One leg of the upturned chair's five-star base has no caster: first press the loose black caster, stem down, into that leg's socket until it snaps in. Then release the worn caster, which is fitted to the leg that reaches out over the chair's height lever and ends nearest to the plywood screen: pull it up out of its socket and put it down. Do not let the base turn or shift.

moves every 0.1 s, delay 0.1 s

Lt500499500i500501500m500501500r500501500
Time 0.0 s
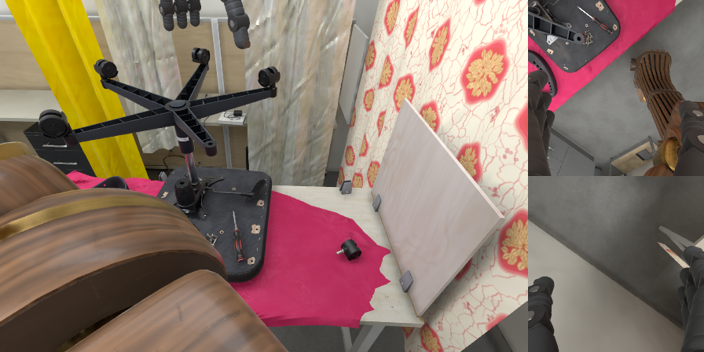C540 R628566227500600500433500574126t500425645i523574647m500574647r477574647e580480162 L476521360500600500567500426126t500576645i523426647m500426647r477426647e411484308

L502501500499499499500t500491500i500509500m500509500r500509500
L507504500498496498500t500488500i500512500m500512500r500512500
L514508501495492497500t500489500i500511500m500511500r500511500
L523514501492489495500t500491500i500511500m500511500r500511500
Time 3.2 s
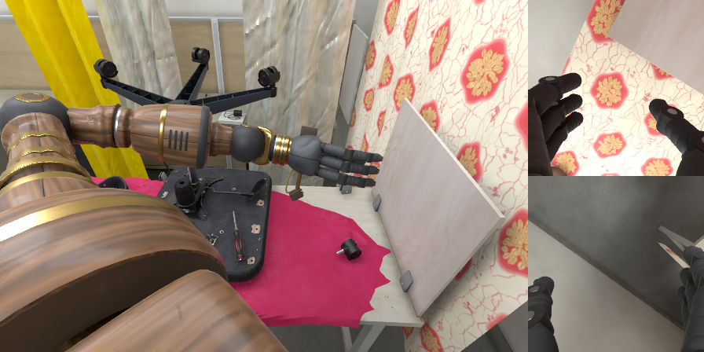C540 R629566227500600500433500574126t500425645i523574647m500574647r477574647e580480162 L544582358599510486508547588069t500544645i523458646m500458646r477458646e405555350

L500521508473482501500e493545488
R500500499 L500521508474482500500e495550484
L499520508475483500500e498548484
L498519509476485500500e500541484
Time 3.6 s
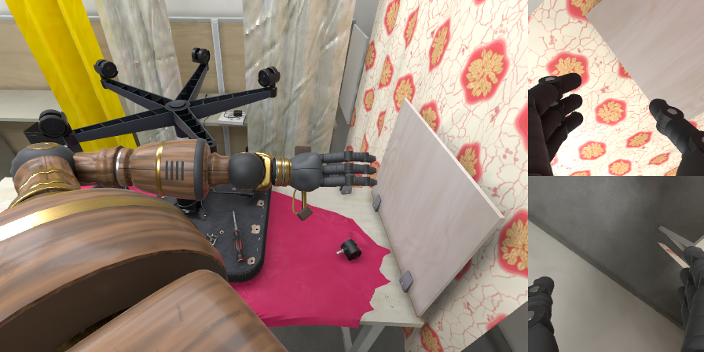C540 R628566227500600500433500574126t500425645i523574647m500574647r477574647e580480162 L544591362599509510487578561069t500544645i523458646m500458646r477458646e402574345

L497520508477486501500e502538483
L497521508478486501500e504539482
L498521508478486501500
L498522509477486500500
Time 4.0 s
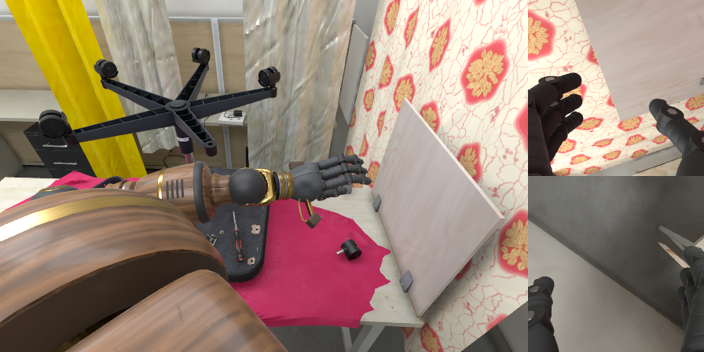C540 R629566227500600500433500574126t500425645i523574647m500574647r477574647e580480162 L543601366595516526476593527069t500544645i523458646m500458646r477458646e403592337

L498523509477486500500
L498525510477486501500
L498525510477486501500
L499526510477486500500
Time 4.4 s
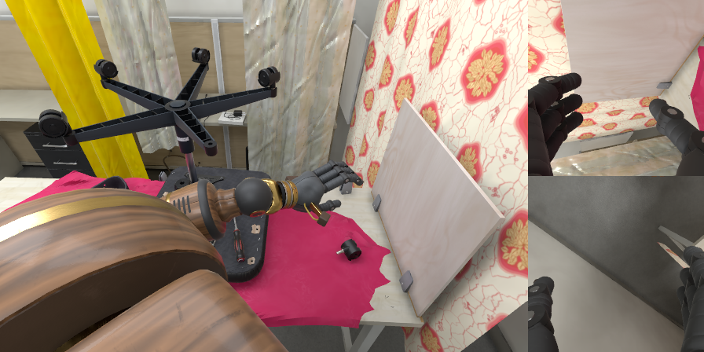C540 R629566227500600500433500574126t500425645i523574647m500574647r477574647e580480162 L542611371588528538475596487069t500544645i523458646m500458646r477458646e408609329

L500528510477486500500
L502528510477486500500
L503530510477486501500
L504531510477487501500
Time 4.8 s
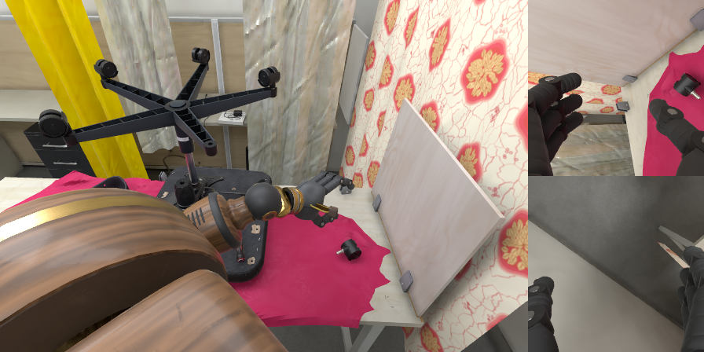C540 R629566227500600500433500574126t500425645i523574647m500574647r477574647e580480162 L542624375579543543481585450069t500544645i523458646m500458646r477458646e418623321

L505532510477487501500
L506533510477486502500
L508533509477486502500
L510534508478487502500
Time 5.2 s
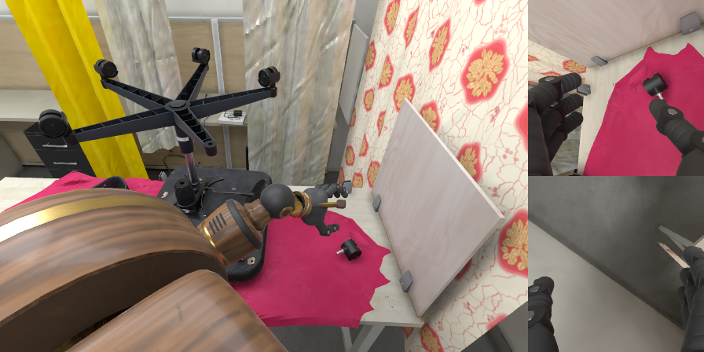C540 R629566227500600500433500574126t500425645i523574647m500574647r477574647e580480162 L545639380570559540493561421069t500544645i523458646m500458646r477458646e432632316

L511535508478486503500
L511535508477486503500
L512534507477486504500
L512534507478486505500
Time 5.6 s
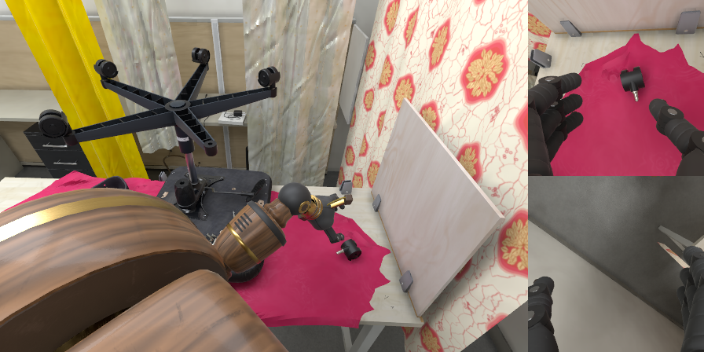C540 R628566227500600500433500574126t500425645i523574647m500574647r477574647e580480162 L549655383560574530510531405069t500544645i523458646m500458646r477458646e448636315

L511531505480487505500
L509526503483489505500
L507518502488492504500
L504511501493494503500
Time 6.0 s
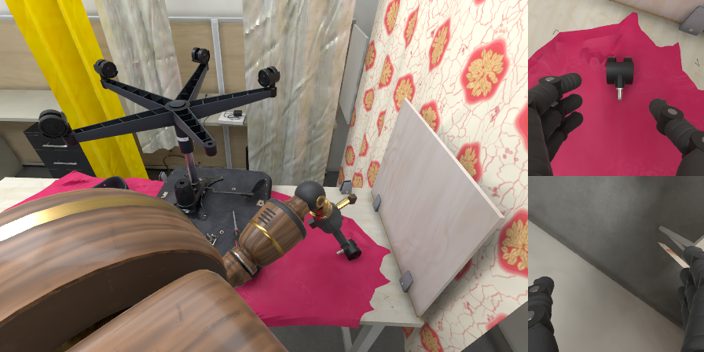C540 R628566227500600500433500574126t500425645i523574647m500574647r477574647e580480162 L554668384549585517526504404069t500544645i523458646m500458646r477458646e462636317

L502506500496497502500
hold
L500500500500500500500
hold
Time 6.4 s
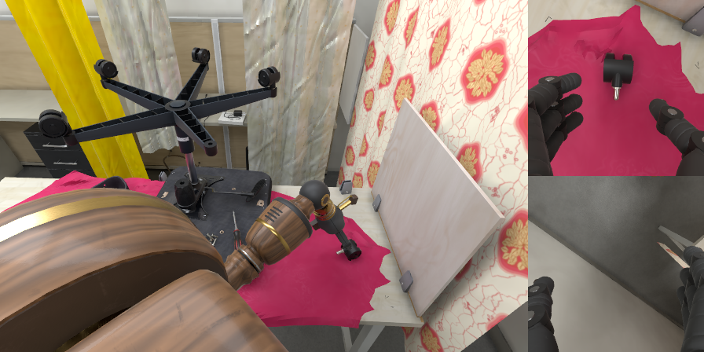C540 R628566227500600500433500574126t500425645i523574647m500574647r477574647e580480162 L555671385547587514530500405069t500544645i523458646m500458646r477458646e467635318

hold
L502503500
L505510501
L511520503
L518530505
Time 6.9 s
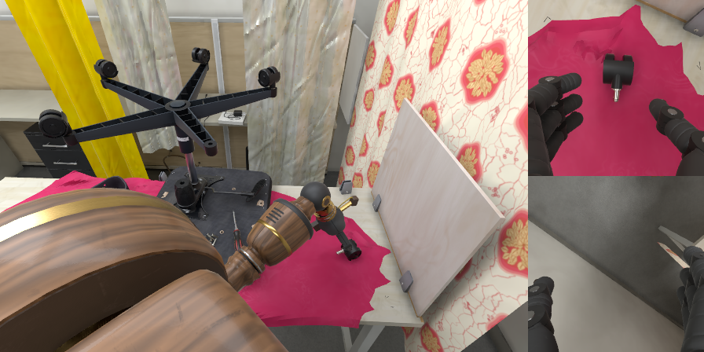C540 R629566227500600500433500574126t500425645i523574647m500574647r477574647e580480162 L556673385547587515530500405069t500544645i523458646m500458646r477458646e468635317

L520533505
L519532505501501499500
L515527505
L512521503
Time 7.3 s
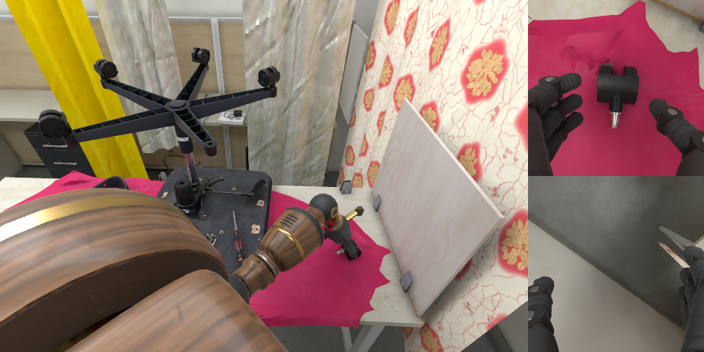C540 R628566227500600500433500574126t500425645i523574647m500574647r477574647e580480162 L564686387547587514529500404069t500544645i523458646m500458646r477458646e477634317

L508514502
L505508501
L502504501
hold
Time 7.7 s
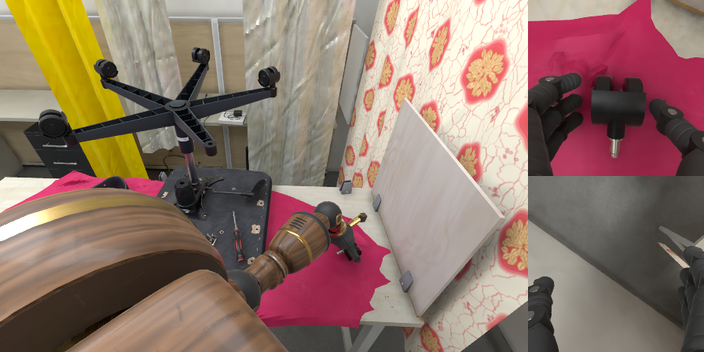C540 R628566227500600500433500574126t500425645i523574647m500574647r477574647e580480162 L568693388548587514529500404069t500544645i523458646m500458646r477458646e482632318

hold
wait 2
Lt500495500i500505500m500505500r500505500
L500500499
L500500499501499501500t500495500i500505500m500505500r500505500
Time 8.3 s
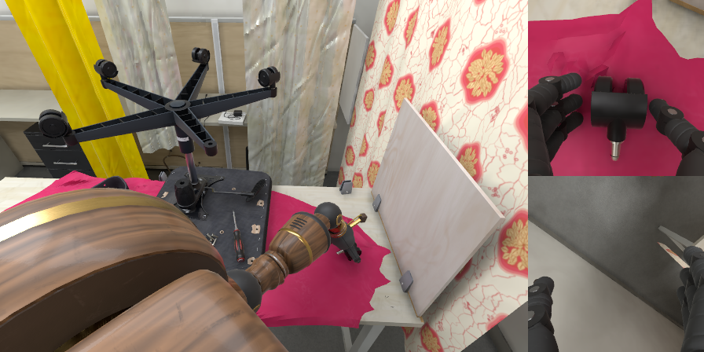C540 R629566227500600500433500574126t500425645i523574647m500574647r477574647e580480162 L568694388548587515529500404067t500543645i523458646m500458646r477458646e482632318

Lt500495500i500505500m500505500r500505500
Lt500495500i500505500m500505500r500505500
L499500500t500495500i500505500m500505500r500505500
Lt500495500i500505500m500505500r500505500
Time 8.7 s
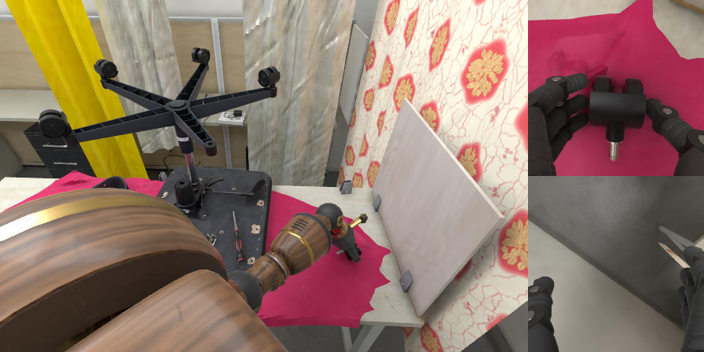C540 R628566227500600500433500574126t500425645i523574647m500574647r477574647e580480162 L568694388547587516530501404055t500538645i523465646m500465646r477465646e482632317

Lt500495500i500505500m500505500r500505500
Lt500495500i500505500m500505500r500505500
Lt500495500i500505500m500505500r500505500
Lt500499500i500505500m500505500r500501500
